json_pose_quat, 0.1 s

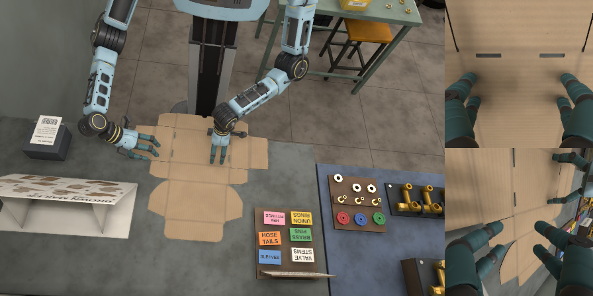R 485 -187 84, -1 71 -70, 0 71 71, 39, tips 19 -28 131, 19 28 131, -19 28 131, -19 -27 131. L 407 54 15, 0 0 -100, 100 -1 0, 108, tips 19 62 131, 19 -62 131, -19 -63 131, -19 63 131. Base. Camera 946 -26 1062, -45 8 -89, -5 99 12
{"right": {"position": [0.485, -0.187, 0.084], "rotation": [0.004, 0.001, -0.923, -0.384], "gripper": 0.039, "thumb": [0.019, -0.028, 0.131], "index": [0.019, 0.028, 0.131], "middle": [-0.019, 0.028, 0.131], "ring": [-0.019, -0.027, 0.131]}, "left": {"position": [0.407, 0.054, 0.015], "rotation": [0.002, 0.712, 0.702, 0.001], "gripper": 0.108, "thumb": [0.019, 0.062, 0.131], "index": [0.019, -0.062, 0.131], "middle": [-0.019, -0.063, 0.131], "ring": [-0.019, 0.063, 0.131]}, "base": [0.000, 0.000, 0.000]}

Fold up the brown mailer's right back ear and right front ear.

{"right": {"position": [0.486, -0.186, 0.072], "rotation": [0.004, 0.001, -0.924, -0.383], "ring": [-0.019, -0.028, 0.131]}, "left": {"position": [0.384, 0.060, 0.014], "rotation": [0.001, 0.710, 0.704, 0.000], "gripper": 0.107, "thumb": [0.019, 0.061, 0.131], "index": [0.019, -0.063, 0.131], "middle": [-0.019, -0.062, 0.131], "ring": [-0.019, 0.063, 0.132]}}
